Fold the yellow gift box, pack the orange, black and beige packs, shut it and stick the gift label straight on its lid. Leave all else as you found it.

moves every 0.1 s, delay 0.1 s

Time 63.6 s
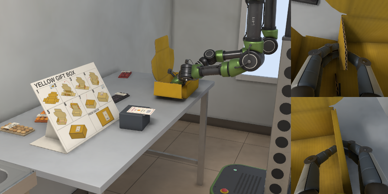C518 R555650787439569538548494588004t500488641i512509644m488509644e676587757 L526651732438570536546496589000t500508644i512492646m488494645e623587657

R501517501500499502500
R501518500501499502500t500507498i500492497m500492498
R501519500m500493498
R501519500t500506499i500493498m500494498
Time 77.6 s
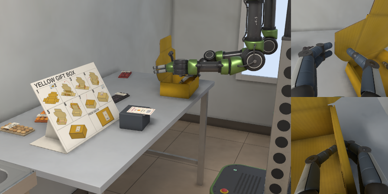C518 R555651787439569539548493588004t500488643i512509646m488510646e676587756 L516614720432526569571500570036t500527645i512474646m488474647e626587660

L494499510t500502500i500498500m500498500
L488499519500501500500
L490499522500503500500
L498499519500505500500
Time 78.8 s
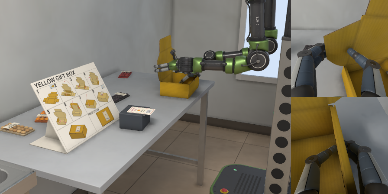C518 R555651787439569539548493587004t500488643i512509646m488510646e676587757 L517614727421526556558500582041t500529645i512472646m488471647e631586657

L520499502500489501500
L529499505m500504499
L536499510501501500500m500505499
L540499515501507500500t500499500m500504499
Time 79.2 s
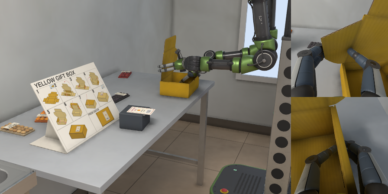C518 R555651787439569539548493588004t500488643i512509646m488510646e676587756 L522614727416526547548500587042t500529645i512472646m488468647e638585652

L538499517501512500500t500495499i500503500m500505499
L535500519500515500500t500491498i500506499m500508498
L528500522500517500500t500501500i500500501m500505499
L522500526500518500500m500504500
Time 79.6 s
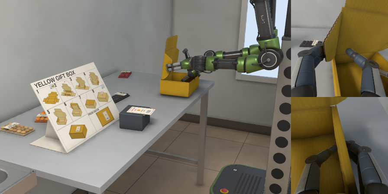C518 R555651787438569538547493588004t500488643i512509646m488510646e676587756 L534613733421526556558500581034t500523644i512473646m488471646e643583647

L514500529500518500500
L507500531500517500500m500503500
L500500530500514500500i500504499
Ri500491496m500492497 L494500527500511500500i500506498m500501500
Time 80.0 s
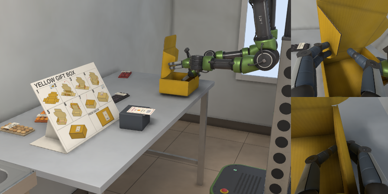C518 R555651787438569538547493588004t500488643i512510646m488510646e676587756 L539614742433526570572500569041t500528645i512468648m488473646e639584649

L485499525i500507498m500499500
L477498524
Ri500489495m500494497 L470499523i500506499
L468500521
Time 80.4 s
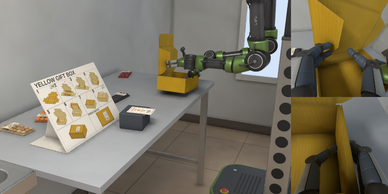C518 R555651787439569539548493588004t500488643i512511647m488509646e676587756 L534613751438526574577500564039t500528645i512472646m488473646e630586653

L476500515i500503500
L486500508
Li500499501
Li500498501
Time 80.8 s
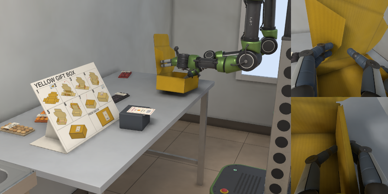C518 R554651787439569539548493587004t500488643i512511646m488509645e676587757 L527614755439526574577500564036t500528645i512477645m488474646e621587658

Li500497501m500498501
Li500496501
Rt500505498i500491496m500496498 L502499499i500495501m500498501
R501500499t500502500i500497499m500499500 L512499492500499500500i500495501
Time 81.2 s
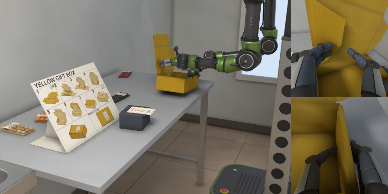C518 R555651787439569540548493587004t500488643i512511646m488509645e676587757 L527614755438526574577500564037t500528645i512475646m488473646e621587659

R501499499t500499500i500501500m500501500 L525499482500498500500
Rt500498500i500502500m500502500 L539500470500496500500i500496501
R501497500t500496500i500503500m500503500 L547500462500495500500
R499490501498495500500t500495500i500503500m500504500 L548499458500493500500m500500499
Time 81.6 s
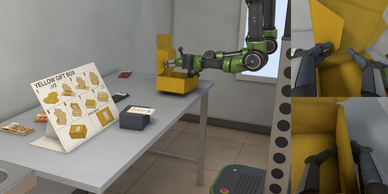C518 R554651787439569539548493587009t500487643i512514647m488511646e676587756 L534614749437526573575500566040t500528645i512471647m488472647e628587655

R498482502497492499500t500488501i500514499m500514500 L544499458500491500500
R505473500494490498500t500490501m500515500 L535502465498490497500i500501500
R516466496493491498500t500493502i500509500m500512500 L527506475496490493500
R526458494495493502500t500496501i500503500m500504500 L516515490491491486500i500502499
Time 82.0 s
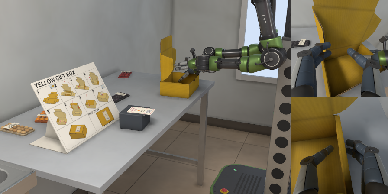C518 R555646787437571532541496591032t500476644i512525646m488524646e676587756 L547614737430528566569500573040t500528645i512470647m488472646e645582644

R529452497499494507500t500498501 L508523502487492480500
R524452505502492513500 L501529511484492475500
R516455515504488518500 L497532516482492473500
R507459525504483523500 L495534519481491473500
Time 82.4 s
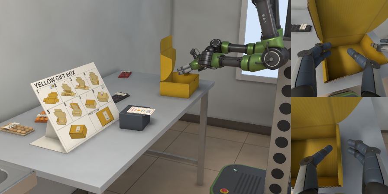C518 R563631787429566525534500594036t500473645i512526646m488527646e684586751 L550622737434551555562496579039t500528645i512472646m488472646e645581640

R500462532504480525500 L495535520481489473500
R497464535504478527500 L496535521480488474500
R494465536505478526500 L497535521480487474500
R488472532504481523500 L497534520480486475500
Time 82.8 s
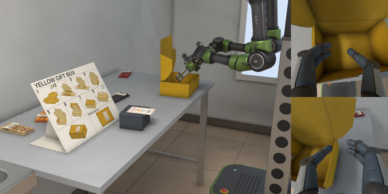C518 R563619796411544510512503599036t500473645i512526646m488527646e679586749 L549634743448578534552497586039t500528645i512472646m488472646e632585647

R479481526503486517500 L498533519480486476500
R468492518502492511500 L499533516481487479500
R462500512 L500534513484489483500
R470502506 L500533508489492489500
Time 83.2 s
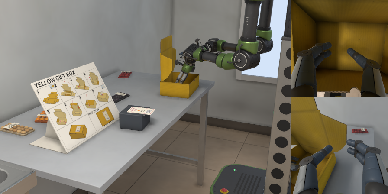C518 R557613803404527497497501600036t500473645i512526646m488527646e668587759 L548644748464592512540503592039t500528645i512472646m488472646e618587660

L501529503
R494500500 L501520500
hold
Lt500503501
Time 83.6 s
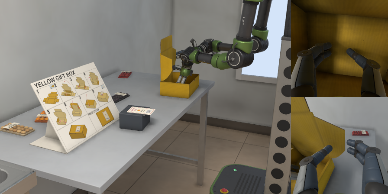C518 R549614805403525496496500600036t500473645i512526646m488527646e663587764 L548652750472596502534508594037t500526644i512472646m488472646e613587667

L501509497t500504502
hold
Lt500505503m500501501
R498500499t500498500i500501500m500501500 Lt500506503
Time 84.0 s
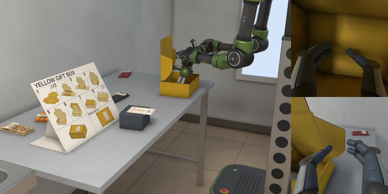C518 R549614805403526496496500600036t500473645i512526646m488527646e662587764 L548652751473596503534507594037t500526644i512472646m488471646e612587667

R488500497
R478500495500499500500 Lt500507503
R478499491500496500500i500501500 Lt500508503
R485499488500495500500
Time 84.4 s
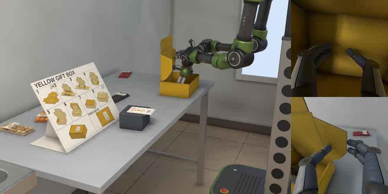C518 R545614804403525496496500600038t500471645i512527646m488527646e661587765 L548652751473596503534507594037t500526645i512472646m488472647e612587667

R495499488500500500500 Lt500509502m500501500
R502499491500507500500 Lt500510503
R506499493500512500500
R507500494500514500500 Lt500511503
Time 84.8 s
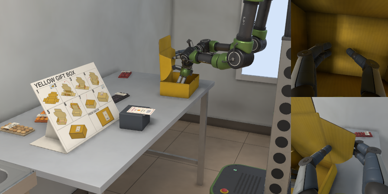C518 R543614801403526497497500600039t500471645i512528646m488528646e660587765 L548652751473596503534507594037t500526645i512472646m488472647e612587667

R507500494500515500500m500499500 Lm500501500
R506500493500516500500 Lt500512503
R506500493500516500500m500498500 Lm500499500
R507500491500515500500 Lt500513503
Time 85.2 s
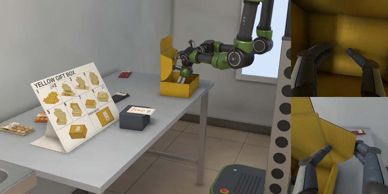C518 R546614799404526513513500599040t500471645i512528646m488530646e668587759 L548652750473596503534507594037t500526645i512472646m488473647e612587667

R512499485500511500500m500497500
R516499477m500496500 Lt500514502
R519499468500499500500m500494500
R518499462500493500500m500493499
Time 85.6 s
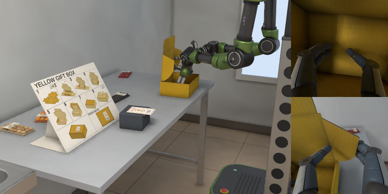C518 R549614795406526524524500597041t500471645i512529646m488532647e676587753 L548652750473596503534507594038t500527645i512472646m488472647e613587667

R515499461500489500500m500493499 Lt500515503
R511500463500486500500m500493499
R504500465500483500500m500492499
R497500467500482500500i500498500 Lt500515503
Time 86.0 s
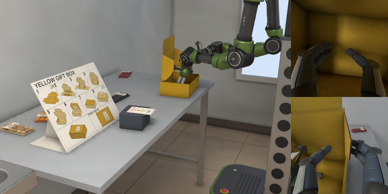C518 R554614783404526513513500599040t500471645i512529647m488529647e683586750 L548652750473596503534507594038t500527645i512472646m488472647e613587667

R489500470500482500500i500497500 Lt500515502
R483501473500483500500i500496500 Lt500516502
R479501479500486500500i500494499m500500499
R476500484500489500500m500504500
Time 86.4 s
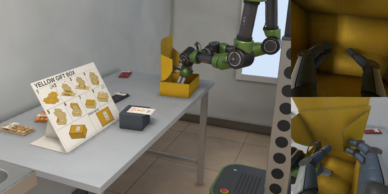C518 R551613773403526495495500600038t500471645i512531647m488523646e680586752 L548652750473596503534507594039t500528645i512472646m488472647e613587667

R471499492i500494499
R466499499
R461500505 Lt500516503
R464500508
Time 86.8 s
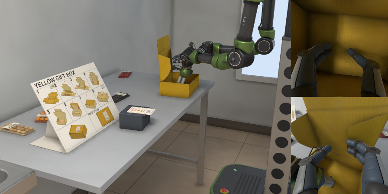C518 R542613770404526488487500599037t500471645i512525646m488527646e672587757 L548652750473596503534507594039t500528645i512472646m488472647e613587667

R485501505
R511501501500502500500i500502500
R531501497i500503500
R542500496500504500500i500504501 Lt500517503
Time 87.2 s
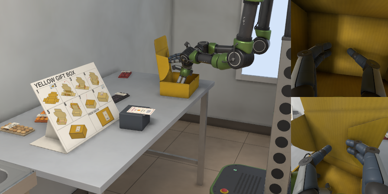C518 R538614771404526489488500599037t500471645i512524646m488527646e666587760 L548652750473596503534506594039t500528645i512472646m488472647e613587667

R550500498500505500500i500504501
R554500501500507500500i500504501 Lt500517502
R542500503
hold
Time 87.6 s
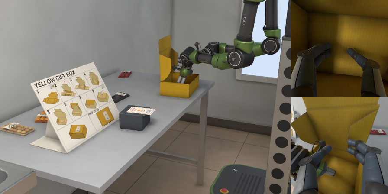C518 R554614771404526494494499600039t500471645i512529647m488527646e679586753 L548652750473596503534507594040t500528646i512472646m488472647e613587667

Ri500499500
hold
R500501501
hold
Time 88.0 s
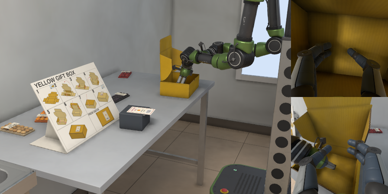C518 R558613771403526496495499600039t500471645i512528647m488527646e685585749 L548652750473596503534507594040t500529645i512472646m488472647e613587667

hold
hold
R500501501 Lt500517502
R500501502
hold
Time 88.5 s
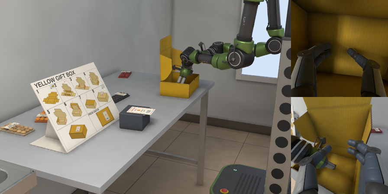C518 R558613771403526496495499600039t500471645i512528647m488527646e685585749 L548652750473596503534507594040t500529645i512472646m488472647e613587667

R500501502
R500501501
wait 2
R510500502499505491500 L501501498t500527501i500492501m500492500
R520499504499510481500 L501493496t500538498i500483501m500483500
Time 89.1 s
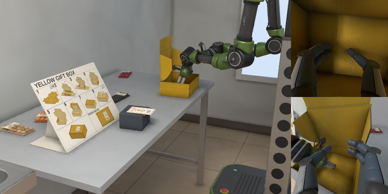C518 R558614771403526496495499600039t500471645i512528647m488527646e685585749 L548652750473596503534507594040t500529645i512472646m488472647e613587667

R528498507498513473500 L502484495t500548493i500476500m500476500
R531497509498515470500 L503477493t500538490i500480499m500480499
R532498509497514469500 L505468491t500503499m500488499
R533500508497513468500 L507465489500500500500t500484504
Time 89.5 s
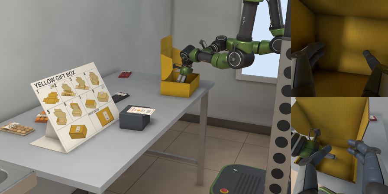C518 R565614774412548506507501600039t500471645i512528647m488527646e691584746 L548649749473596502534508594107t500575641i512451647m488450647e613587666

R535503501496510470500 L507462488t500479506i500498500
R539507492495507471500 L507461489
R546510481494503470500 L507461489
R552513472494501469500 L508463488500501500500
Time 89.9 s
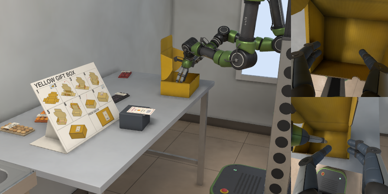C518 R576615775434574512519500598039t500471645i512528647m488527646e693583746 L550637745473596502534508594096t500558645i512445646m488446646e616587663

R557514466493500467500 L508470485500504499500t500499500
R558515463493500466500 L509479480500507498500
R556515464494500467500 L510487475500510497500
R552514466494500469500 L511492471500512497500
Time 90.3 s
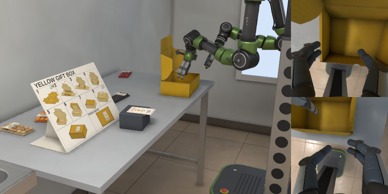C518 R594620765463593507520501598039t500471645i512528647m488527646e697582748 L553627741474596503537508592094t500556646i512445647m488446646e618587660

R545512470495500473500 L511496468500514497500
R537510475496500478500 L513498466500515497500
R525506484497500485500 L513499467500514497500
L512500471501513497500
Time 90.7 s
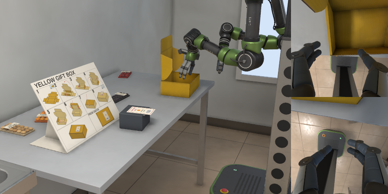C518 R609624755493600502520500598039t500471645i512528647m488527646e699581751 L556625732478597506550506586094t500556646i512445647m488446646e622587656

L508500480501509497500
L504500489
R500501499
hold
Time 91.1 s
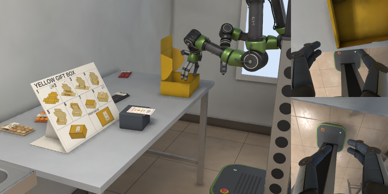C518 R613625753500600500520500598039t500471645i512528647m488527646e699581752 L559625725481598510560504580094t500556646i512445647m488446646e626587654

hold
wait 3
R501499499
R501499498
hold
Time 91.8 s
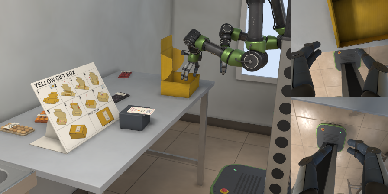C518 R613625753500600500520500598039t500471645i512528647m488527646e699581752 L559625724482598510560503580094t500556646i512445647m488446646e626587654

hold
hold
hold
R500496500e500496500 L501496500e500496500
R500489500e500489500 L501489500e500490500
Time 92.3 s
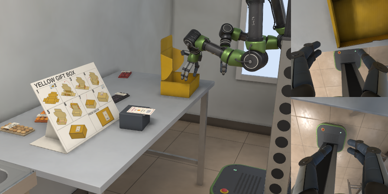C518 R613625753500600500520500598039t500471645i512528647m488527646e700581753 L559625724482598510560503580094t500556646i512445647m488446646e626587654

R500480500e500481500 L501480500e500481500
R501472499e500475500 L501472499e500475500
R501466499e500472500 L501465499e499472501
R501466499e500471500 L501466499e499471501
